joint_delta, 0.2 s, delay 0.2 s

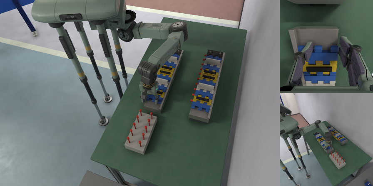R joints 22 104 81 100 74 96 -14, 366 -476 55, 0 0 -100, -94 34 0, 59. Torso joints 588. Base. Camera 418 -1124 1035, -9 58 -81, 100 3 -9

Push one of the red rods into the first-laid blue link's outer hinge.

R502518481490480517500500 B500500500
